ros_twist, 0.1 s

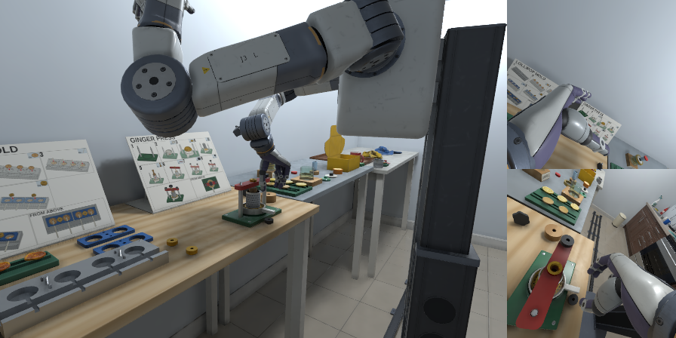R 361 -111 125, 8 -1 -100, -40 -92 -2, 52, tips 15 14 124, 24 80 125, 7 81 125, -10 40 66, -22 39 60. L 552 137 605, 24 -91 -34, -95 -29 9, 96, tips 15 12 123, 21 -106 124, 4 -106 125, -13 -107 122, -28 -104 102. Base. Camera 2 779 368, 42 -89 -19, -90 -43 1

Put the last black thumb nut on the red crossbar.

right_twist: {linear: {x: -0.017, y: 0.026, z: -0.074}, angular: {x: 0.05, y: 0.19, z: -0.69}}
right_gripper: {position: 0.052}
right_thumb: {thumb_x: 0.000, thumb_y: 0.000, thumb_z: 0.000}
right_index: {index_x: 0.000, index_y: 0.000, index_z: 0.000}
right_middle: {middle_x: 0.000, middle_y: 0.000, middle_z: 0.000}
right_ring: {ring_x: 0.000, ring_y: 0.000, ring_z: 0.000}
right_little: {little_x: 0.000, little_y: 0.000, little_z: 0.000}
left_twist: {linear: {x: 0.000, y: 0.000, z: 0.000}, angular: {x: 0.00, y: 0.00, z: 0.00}}
left_gripper: {position: 0.096}
left_thumb: {thumb_x: 0.000, thumb_y: 0.000, thumb_z: 0.000}
left_index: {index_x: 0.000, index_y: 0.000, index_z: 0.000}
left_middle: {middle_x: 0.000, middle_y: 0.000, middle_z: 0.000}
left_ring: {ring_x: 0.000, ring_y: 0.000, ring_z: 0.000}
left_little: {little_x: 0.000, little_y: 0.000, little_z: 0.000}
cmd_vel: {linear: {x: 0.000, y: 0.000}, angular: {z: 0.00}}
